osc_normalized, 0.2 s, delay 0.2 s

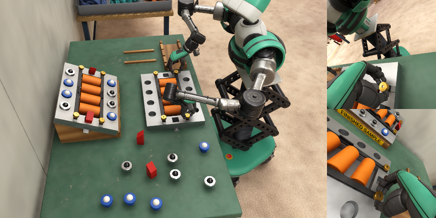R 433 -8 54, 1 0 -100, 100 -7 1, 19, tips 15 30 124, 24 64 125, 6 65 125, -10 43 56, -22 42 51. L 433 334 54, 1 -1 -100, 80 59 0, 20, tips 15 -31 124, 24 -66 125, 6 -66 125, -10 -42 56, -22 -41 51. Base. Camera 657 1311 1061, -8 -71 -70, -99 12 0

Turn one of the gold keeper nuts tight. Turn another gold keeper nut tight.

[0.003, -0.001, -0.001, 0.000, 0.000, 0.000, 0.47, -0.002, -0.006, 0.001, 0.001, 0.013, 0.001, 0.000, 0.008, 0.001, 0.000, 0.000, 0.000, 0.000, 0.000, 0.000, 0.000, 0.000, 0.000, -0.001, 0.000, -0.005, 0.50, -0.004, 0.008, 0.002, -0.001, -0.011, -0.001, 0.000, 0.004, 0.000, 0.000, 0.000, 0.000, 0.000, 0.000, 0.000, 0.000, 0.000, 0.000]
